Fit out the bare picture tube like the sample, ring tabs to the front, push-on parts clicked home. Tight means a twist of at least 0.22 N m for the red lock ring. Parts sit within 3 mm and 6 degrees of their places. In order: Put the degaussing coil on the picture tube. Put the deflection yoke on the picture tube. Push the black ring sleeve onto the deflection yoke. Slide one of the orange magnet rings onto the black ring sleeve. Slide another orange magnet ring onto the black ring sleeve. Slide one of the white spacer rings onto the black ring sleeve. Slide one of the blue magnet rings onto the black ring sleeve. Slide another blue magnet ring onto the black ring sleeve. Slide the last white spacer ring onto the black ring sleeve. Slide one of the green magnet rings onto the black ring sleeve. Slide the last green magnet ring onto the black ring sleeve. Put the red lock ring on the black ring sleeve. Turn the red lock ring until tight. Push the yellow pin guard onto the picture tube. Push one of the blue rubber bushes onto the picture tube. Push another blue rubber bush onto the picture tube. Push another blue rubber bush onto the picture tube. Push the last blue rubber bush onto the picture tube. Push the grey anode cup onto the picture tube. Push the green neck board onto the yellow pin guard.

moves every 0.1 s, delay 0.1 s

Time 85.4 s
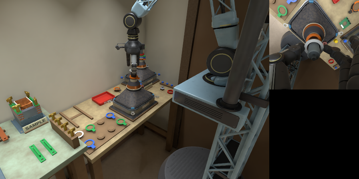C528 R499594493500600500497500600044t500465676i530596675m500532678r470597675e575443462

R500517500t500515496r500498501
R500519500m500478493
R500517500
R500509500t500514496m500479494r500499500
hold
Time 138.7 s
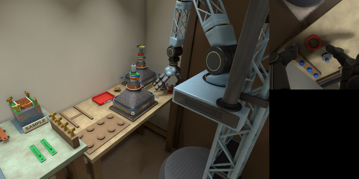C528 R570649538500600500401500486063t500456676i530623659m500542678r470625657e581466516

hold
R501505501
R501511502
R501514502
R501513501
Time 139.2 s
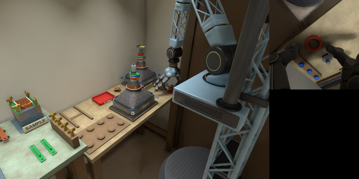C528 R571652538500600500401500486063t500456676i530623659m500542678r470625657e580468518

R500511500
R500509500
hold
hold
R500500500
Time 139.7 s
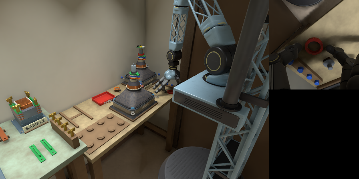C528 R571656538500600500401500486063t500456676i530623659m500542678r470625657e578472523

hold
Rt500501500i500502498m500498500
Rt500505500m500495500
Rt500508500m500492500
Rt500511500m500489500
Rt500502500i500502498m500496500r500499501
Rt500506499i500499500m500491498r500495504
Rt500510498i500496503m500485496r500493506
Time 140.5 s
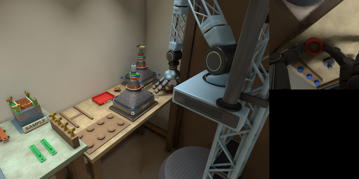C528 R571656538500600500401500486047t500463676i530622660m500533678r470624657e578472523

Rt500512497i500493505m500483495r500493506
Rt500513497i500494504m500484496r500492506
R500498500i500496503m500484496r500492506
R500495500i500499501r500492506
R499490499500499500500m500483496r500492505
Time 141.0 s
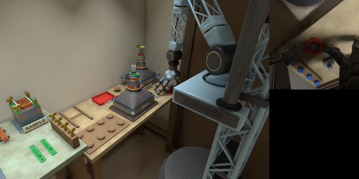C528 R571656538500600500401500486043t500465675i530607671m500531677r470613666e578472522

R498483498500497500500i500501499r500492505
R491473495500491500500r500492505
R484465490500484500500r500492505
R476461485500477500500i500497502
R472460482499472500500i500495503
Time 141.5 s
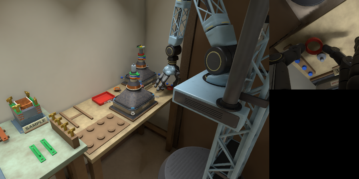C528 R567644536500600501404500473043t500465675i530608670m500531678r470603673e581463512

R470459481499470500500
R470459481499469500500i500498501
R469460480499468500500i500498501
R468461480499468500500
R468461480499469500500
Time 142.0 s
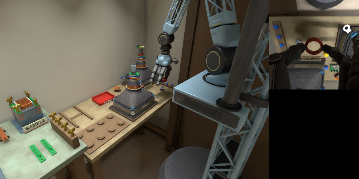C528 R551622526500600501433501426043t500465675i530603673m500531678r470599675e589449491

R468461480499469501500
R467461480499468501500i500498501
R466461480499467501500
R466462480499467500500
R466462479499467500500
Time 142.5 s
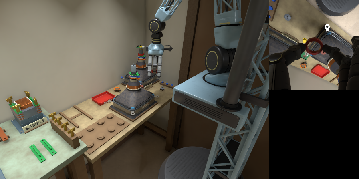C528 R531598514500600501494501400043t500465675i530601674m500531678r470599675e595441470

R465463479499467501500
R465464478499467501500
R465466478499466500500
R465469478499466500500
R465475477499468500500
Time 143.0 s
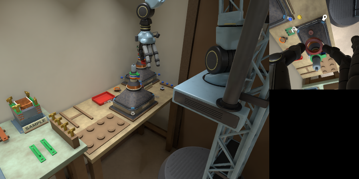C528 R514580504500600501549501413043t500465675i530601674m500531678r470599675e595440461

R466483477499470500500
R473499482499477501500
R482513487499485501500
R492524493499493501500
R497530498
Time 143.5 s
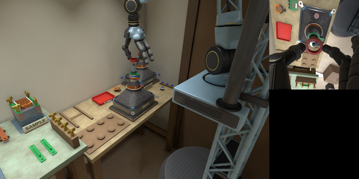C528 R499575493500600500584500445043t500465675i530601674m500531678r470599675e591441467

R500528500500500500500
R501522501500500500500
R501512500
hold
hold
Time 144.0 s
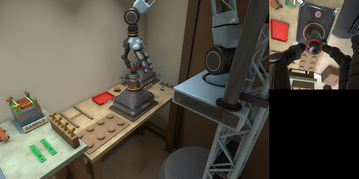C528 R498588493500600500585500447043t500465675i530601674m500531678r470599675e586445478

hold
hold
R500502499
R500505499
R500507500
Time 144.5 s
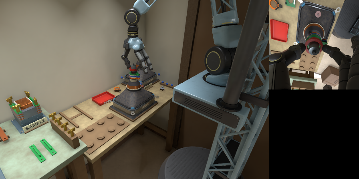C528 R498589492500600500585500447043t500465675i530601674m500531678r470599675e586445478

R500507500
R500506500
R500505500500503500500
R500503500500519500500
R500501500500536500500
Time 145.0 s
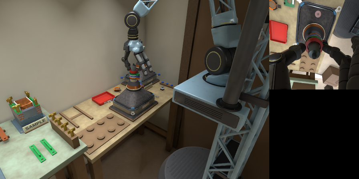C528 R498592492500600500582500443042t500466675i530601674m500532678r470599675e584446480

R500501500500545500500
R500501500500547500500
R500501500500546500500
R501501500500545499500
R501501500500545499500
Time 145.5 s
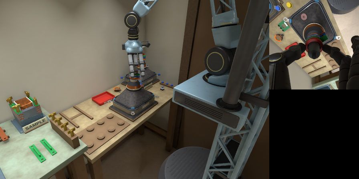C528 R498592493500600500505500400042t500466675i530601674m500532678r470599675e581444472

R500501500500544500500
R500501500500544500500
R501501500500545500500
R500501500500544500500
R500501499500544500500
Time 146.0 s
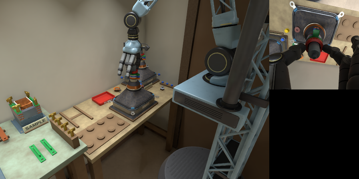C528 R498592493500600501436500423042t500466675i530601674m500532678r470599675e579443468

R500501499500544500500
R500501499500544500500
R500501499500544500500
R500501500499545500500
R500501499500544500500
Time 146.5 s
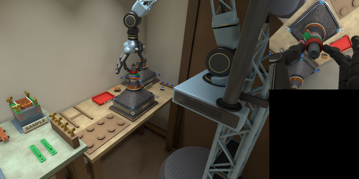C528 R498592493500600501400500496042t500466675i530601674m500532678r470599675e577443465

R500501499500543500500
R500501499500542500500
R500501499500542500500
R500501499500543500500
R500500499500543500500
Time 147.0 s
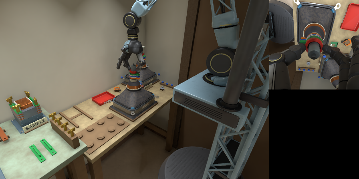C528 R498592493500600500434501575042t500466675i530601674m500532678r470599675e576443461

R500500499501542500500
R500501499501542500500
R500501499500542500500
R500500500500543500500
R499500500501543500500
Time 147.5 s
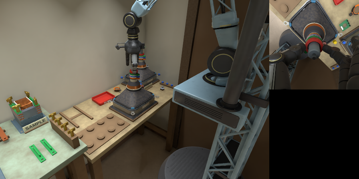C528 R499592493500600500507500600042t500466675i530601674m500532678r470599675e575443459

R499501499501542500500
R500501500500542500500
R500500500500542500500
R499500500501542500500
R500501500501542500500
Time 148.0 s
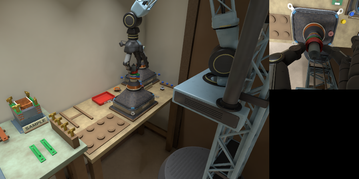C528 R498592492500600500571500570042t500466675i530601674m500532678r470599675e574443457

R500501500500542500500
R500500500500542500500
R500500500501542500500
R500500500501542499500
R500501500500534499500
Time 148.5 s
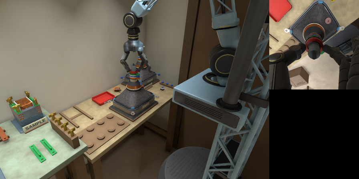C528 R498592492500600500600500498042t500466675i530601674m500532678r470599675e573443454

R500501500500517500500
R500500500t500510498i500498500m500481494
hold
Ri500498501
Rt500506499m500490497
R500500500t500501500i500501500m500499500
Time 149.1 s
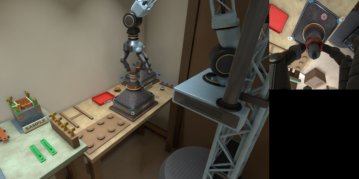C528 R498592492500600500597500476043t500466675i530599675m500532678r470599675e572443453

Rt500499500m500501500
hold
R500500500t500499500m500501500
Rt500499500
R500500500500492500500t500495500m500504500
R500499500500475500500t500492500i500513492m500507500r500512492
R500499501500462500500t500493500i500516490m500505500r500519488
R501499501499458500500t500497500i500516489r500519487
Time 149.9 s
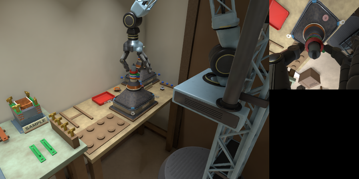C528 R498592492500600500600500493053t500461675i530601674m500537678r470601674e572443453

R500500500499458500500i500514489r500514489
R500500500500458500500i500511492
R500500500500458500500r500505496
R500500500500457500500i500504497
R500500500500457500500
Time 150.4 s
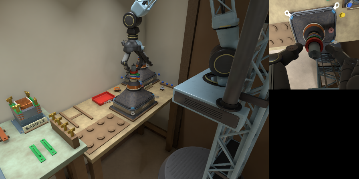C528 R498592493500600500569500572058t500458675i530624658m500540678r470618663e574443456

R501500500500458500500r500505496
R501499500499458500500
R500499500499458500500r500503497
R500500500500458500500r500503497
R500500500500458500500
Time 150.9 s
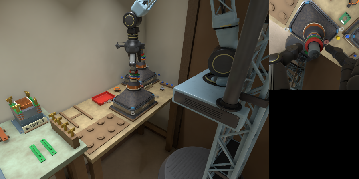C528 R498592493500600500503500600058t500458675i530625657m500540678r470622659e575443458

R500500500499458500500r500504496
R500500500499458500500
R500500500500457500500
R500500500500457501500
R501500500500458500500
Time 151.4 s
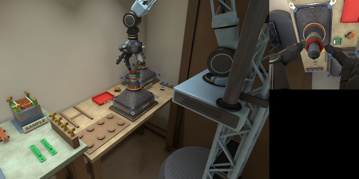C528 R498592492500600500430500572058t500458675i530625657m500540678r470622659e576443460

R501500500500458500500
R500500500499458500500
R500500501499458500500
R500500501500458500500
R500500500500458500500
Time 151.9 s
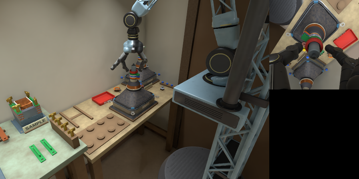C528 R498592493500600500400500499058t500458675i530625657m500540678r470622659e577443463

R500500500500458500500e503501510
R500500501500458500500
R500500501500457500500
R499500500499457500500
R499500500499459500500
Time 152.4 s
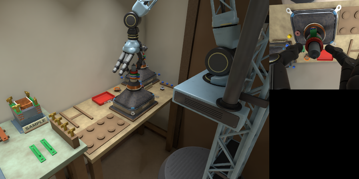C528 R498592493500600500431500427058t500458675i530625657m500540678r470622659e579443467

R500500501500473500500
R500500500500489500500
hold
hold
Rm500499500r500503497
